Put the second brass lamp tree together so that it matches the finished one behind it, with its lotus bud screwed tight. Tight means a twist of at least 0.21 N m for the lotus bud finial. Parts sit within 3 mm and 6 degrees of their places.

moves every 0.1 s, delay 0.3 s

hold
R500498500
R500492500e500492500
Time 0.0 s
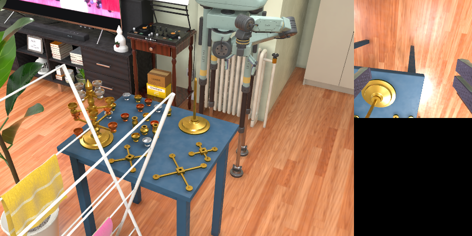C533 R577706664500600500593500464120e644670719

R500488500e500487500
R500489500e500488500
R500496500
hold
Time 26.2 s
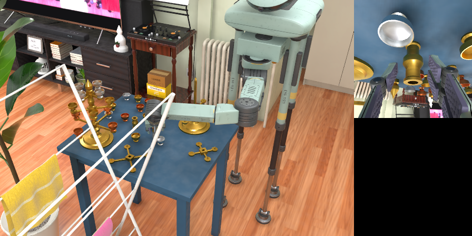C533 R475748600498580561400500496049e566697554

R500500500500500500460
R500499500500500500462
hold
hold
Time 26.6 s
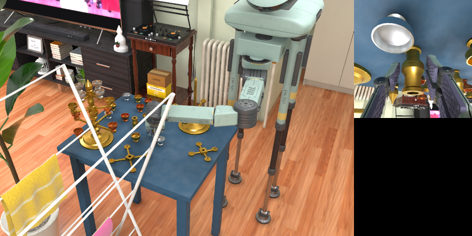C533 R475750601498580560400500496034e566697554

hold
R500497500
R501486501
R504472502
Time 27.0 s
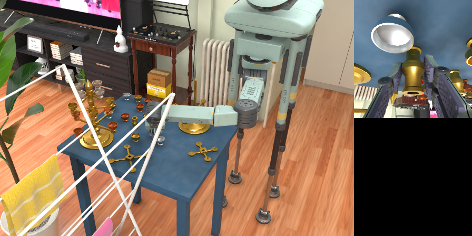C533 R474750601498580560400500496033e566697554

R512458506
R521449510
R527445514
R530444516
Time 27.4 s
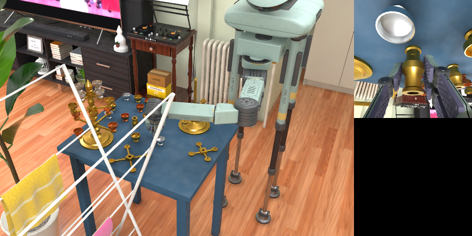C533 R476743601497580560400500496033e568692554

R530446516
R530445516e523477503
R530445515
R530445515
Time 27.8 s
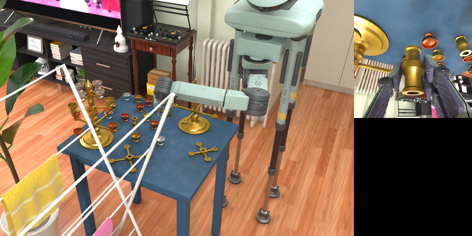C533 R487720607497580560400499496033e579679554

R531446517e518483505
R533449518e513494502
R536458519e517495502
R538469519e522494503
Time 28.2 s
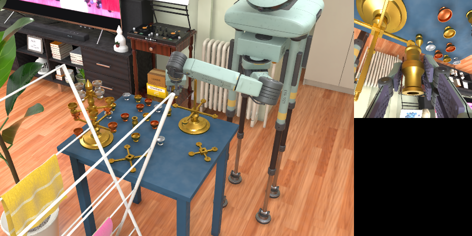C533 R500697614497580560400499496033e588670556

R532484516
R524495512
R513500507
R506500503
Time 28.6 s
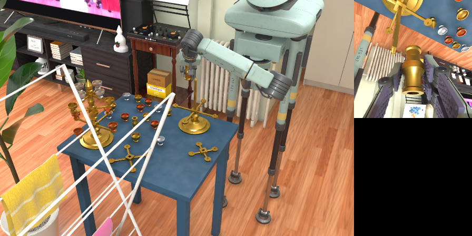C533 R515681622497580560400499496033e597667558

hold
hold
hold
R500504499
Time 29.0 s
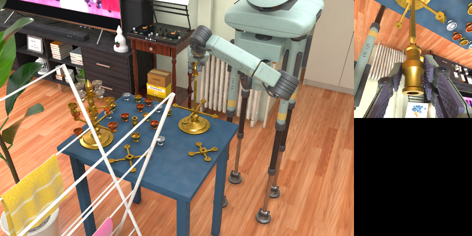C533 R521681625498580560400500496033e599668558

R501508499
R501511499
R500511500
R500511500
R500512500
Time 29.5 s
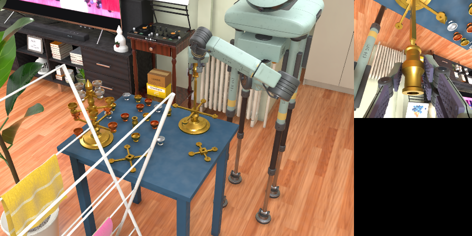C533 R521683624498580560400500496033e600669557

R500514500
R500518500
R500527499
R500536499e504519494
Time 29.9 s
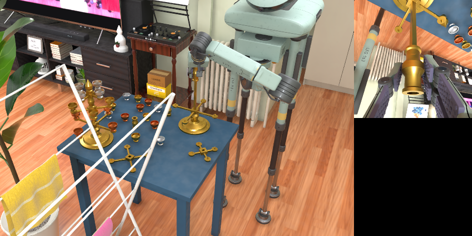C533 R521689624498580560400500496033e601672556

R500541500e504521494
R500541500e505520495
R501540500
R501540499
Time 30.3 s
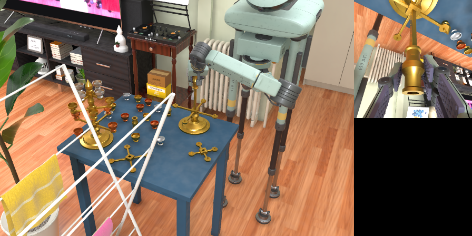C533 R521702624498580561400500496033e602679554

R500534499
R500528500
R500518500
R500511500
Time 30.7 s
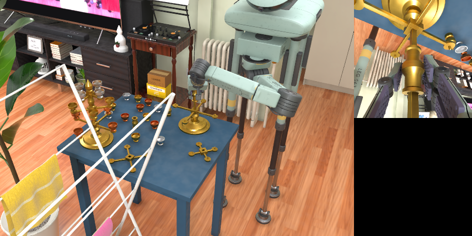C533 R521719624498580561400500496033e604686553

R500505499
hold
hold
R500501500500500500513
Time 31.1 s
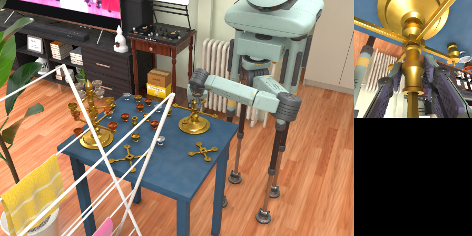C533 R521726624498580560400500496033e605688552

hold
hold
hold
hold
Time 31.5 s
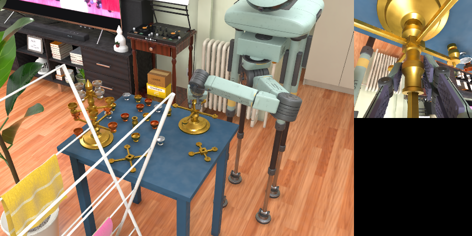C533 R521727624498580560400500496036e605689552

hold
R500497494
R501492484
R495487475498500500500e501496501
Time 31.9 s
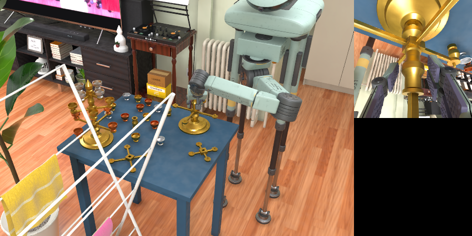C533 R521727624498580560400500496046e605689552

R485482471494500500500e489486501
R470486477489500499511e471475501
R456496487484500499500
R447510498481500499500
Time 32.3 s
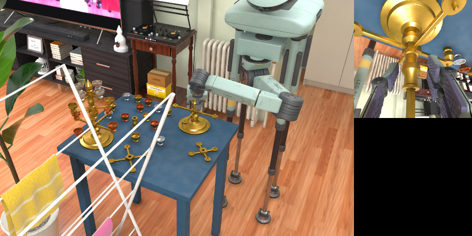C533 R518722615497582557400500496046e605686553

R446523507480500499500
R450530511480500500500e435488512
R451533513481500500500e434499514
R454532513482500501500e438499519
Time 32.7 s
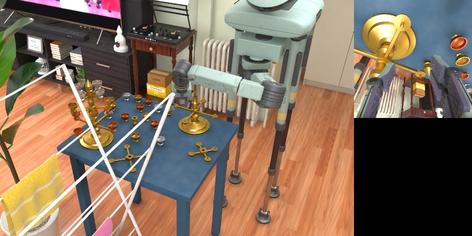C533 R498725613500593536400501496057e582673556

R459528512483500501500e444506519
R468522509486500501500e456508517
R477517507490500501500e468504515
R485511505493500501500
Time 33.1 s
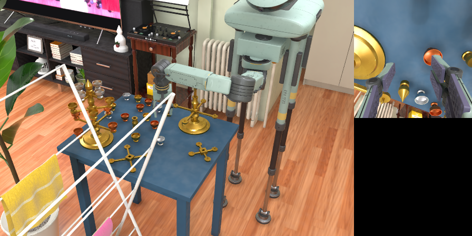C533 R479738618500599511400501496057e555674563

R493505503
R497502501
hold
hold
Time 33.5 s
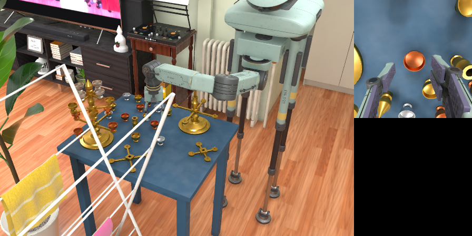C533 R472743620500600500400500496057e546675568

R500500500
hold
R500504500
R500512500
R501518500
R501520499
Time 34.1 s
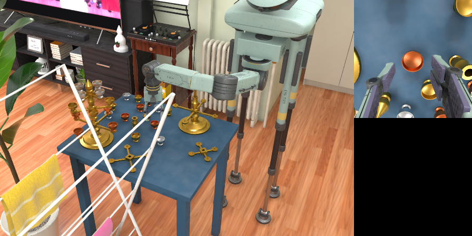C533 R472743620500600500400500496057e546675568

R500517499
R500512500
R500507500500500500460
R500503500500500500460
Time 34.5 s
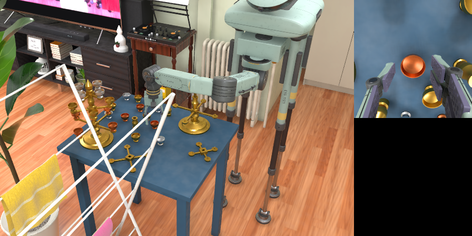C533 R472750620500600500400500496057e545678567

R500500500500500500460
R500500500500500500460
R500500500500500500460
R500500500500500500490
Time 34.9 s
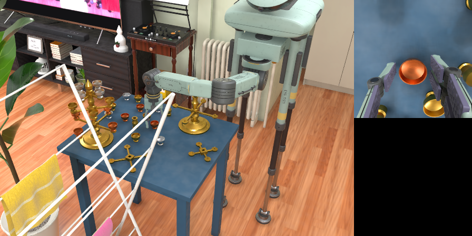C533 R472753620500600500400500496047e544679567

R500500500500500500490
R500500500500500500490
R501493500500500500490
R501482501500500500490
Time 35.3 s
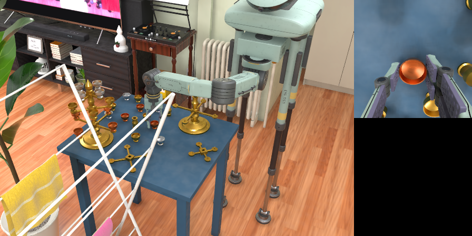C533 R472753620500600500400500496038e544679567

R507469505500500500490
R517459512e510481501
R526455518e511490497
R532455521e512491497
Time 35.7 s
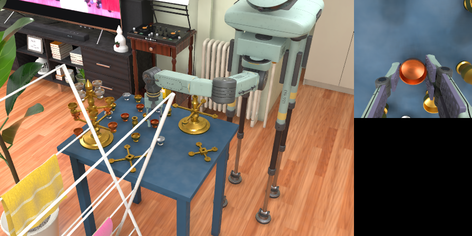C533 R473748620500600500400500496038e546675567

R535463523e513486499
R536475524e511485501
R532487521e508490501
R525496516e505495500
